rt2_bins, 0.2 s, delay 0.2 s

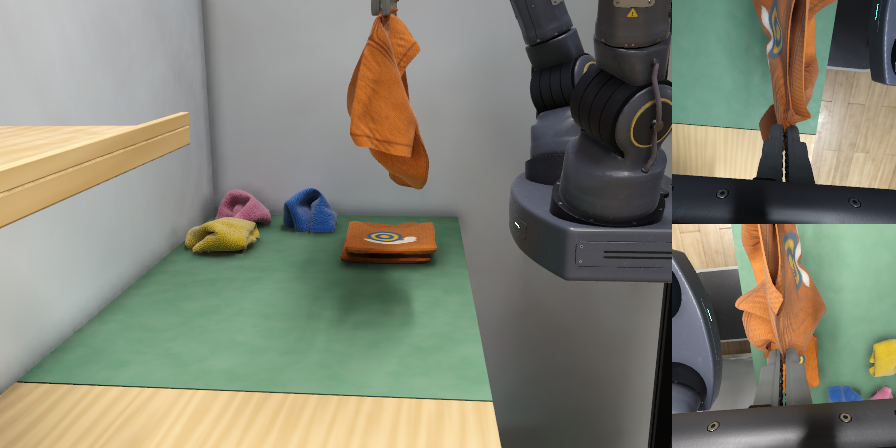R 391 67 1235, -1 5 -100, 100 0 0, 3. L 391 253 1236, 0 -5 -100, -100 0 0, 2. Base. Camera 333 1224 1192, 12 -96 -25, -99 -12 -2

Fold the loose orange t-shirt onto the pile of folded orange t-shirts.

0 128 128 136 128 128 128 255 128 128 136 128 128 128 251 128 128 128
